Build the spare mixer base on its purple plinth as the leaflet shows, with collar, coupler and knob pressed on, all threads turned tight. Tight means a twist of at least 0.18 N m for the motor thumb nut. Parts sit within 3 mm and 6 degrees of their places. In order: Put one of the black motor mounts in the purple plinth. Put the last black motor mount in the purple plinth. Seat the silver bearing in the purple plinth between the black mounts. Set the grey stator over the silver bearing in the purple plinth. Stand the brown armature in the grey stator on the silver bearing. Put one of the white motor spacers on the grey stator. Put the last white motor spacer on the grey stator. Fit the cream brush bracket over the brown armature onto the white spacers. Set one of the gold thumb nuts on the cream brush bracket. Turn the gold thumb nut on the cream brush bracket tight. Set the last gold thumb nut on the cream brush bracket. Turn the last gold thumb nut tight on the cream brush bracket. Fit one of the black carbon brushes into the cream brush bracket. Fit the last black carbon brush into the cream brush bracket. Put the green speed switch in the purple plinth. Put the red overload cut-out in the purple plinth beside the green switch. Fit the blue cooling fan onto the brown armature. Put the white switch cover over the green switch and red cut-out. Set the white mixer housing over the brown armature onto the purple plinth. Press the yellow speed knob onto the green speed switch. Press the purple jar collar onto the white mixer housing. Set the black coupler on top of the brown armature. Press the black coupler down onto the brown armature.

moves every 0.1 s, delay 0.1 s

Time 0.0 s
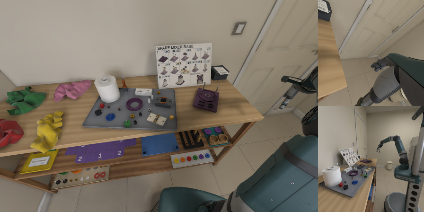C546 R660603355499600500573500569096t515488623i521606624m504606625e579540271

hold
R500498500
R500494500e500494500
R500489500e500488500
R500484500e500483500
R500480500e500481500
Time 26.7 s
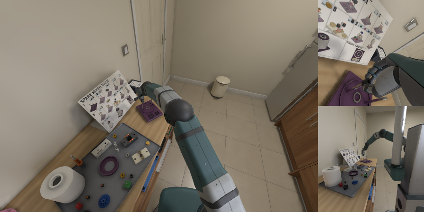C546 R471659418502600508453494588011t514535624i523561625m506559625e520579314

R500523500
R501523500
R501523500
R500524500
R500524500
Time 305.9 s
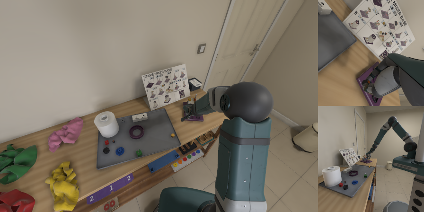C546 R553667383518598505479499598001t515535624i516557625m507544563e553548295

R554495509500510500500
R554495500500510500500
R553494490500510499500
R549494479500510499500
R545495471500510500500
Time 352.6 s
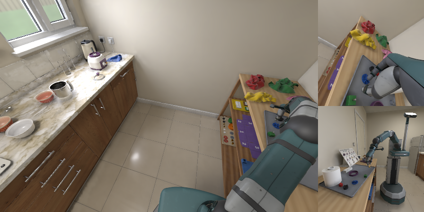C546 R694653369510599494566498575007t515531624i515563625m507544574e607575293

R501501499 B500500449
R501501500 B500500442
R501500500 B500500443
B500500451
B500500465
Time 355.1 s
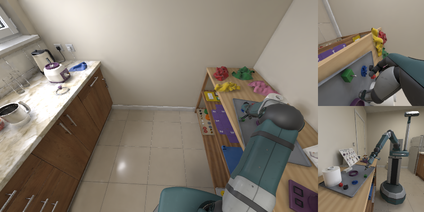C546 R664670390560580504499496600027t515518624i515576625m507544574e595573303

R488515508499493494500
R493510504
R497504501500499499500
hold
R500499500
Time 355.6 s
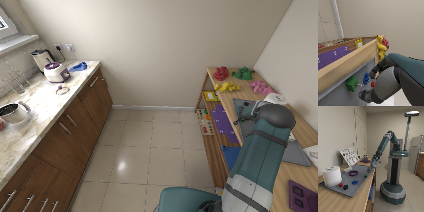C546 R660675393565575508490498599027t515518624i515576625m507544574e594576306

hold
hold
hold
R501500500
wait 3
R506507502500501501500
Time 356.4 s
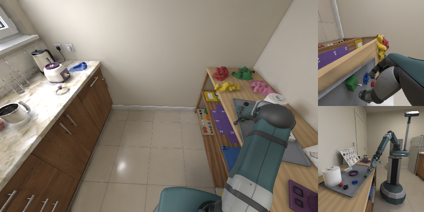C546 R661675393565575508490498599027t515518624i515576625m507544574e594576306

R511516503500502501500
R513521504500502501500
R511521504500502501500
R507518502
R503514501
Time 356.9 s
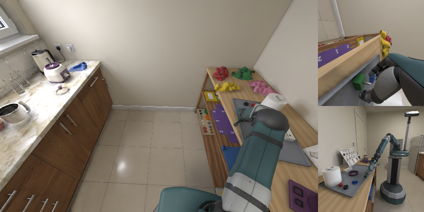C546 R666684395564577506493498600027t515518624i515576625m507544574e597584308

R501508501
hold
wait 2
Rt500506500i500495500
hold
Rt500505500i500495500
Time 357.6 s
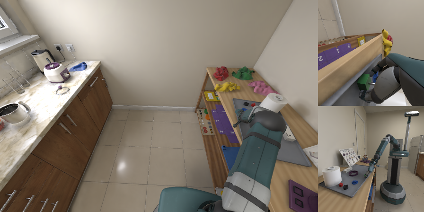C546 R666687395564577506493498600026t515518624i515575625m507544574e598587309

Rt500504500i500495500
Rt500504500i500495500
Rt500504500i500495500
Rt500503499i500496499
Rt501513497i502486496m500500498
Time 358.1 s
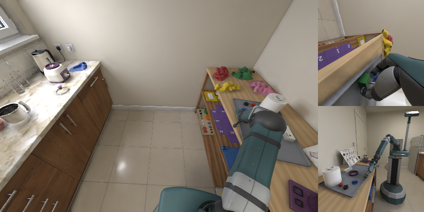C546 R666687395564577506493498600015t515525625i515568626m507544574e598587309

Rt502522493i503478492m500500497
Rt502525492i504476491m500500497
Rt502526491i504476491m500500497
Rm500500497
Ri502475491m500500497
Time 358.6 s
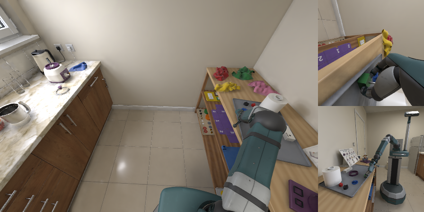C546 R666687395564576506493498600013t515527624i517566625m507544570e598587309

Rm500500497
hold
R500495494m500500497
R501486485500502500500
R503479473500503500500t503524492m500500497
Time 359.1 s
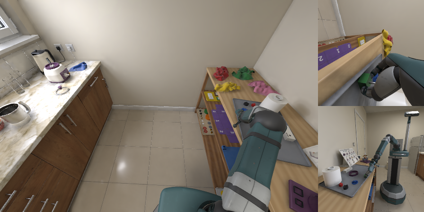C546 R666686394564577505494498600012t515528624i515566625m507544566e598586308

R505478460500504500500
R506479452500505500500
R506480450499506501500m500501499
R507481450499506501500
R508481449500507500500
